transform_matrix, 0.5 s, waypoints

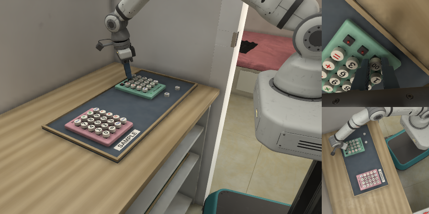R 670 -146 53, -16 -10 -98, 57 -82 -1, 19. Base. Camera 278 765 482, 22 -83 -51, -96 -28 4
matrix: 0.807 0.570 -0.156 0.670 0.562 -0.821 -0.096 -0.146 -0.183 -0.011 -0.983 0.053; gripper: 0.019
base: 0.000 0.000 0.000

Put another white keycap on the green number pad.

matrix: 0.807 0.571 -0.153 0.670 0.563 -0.821 -0.096 -0.146 -0.181 -0.009 -0.983 0.048; gripper: 0.034
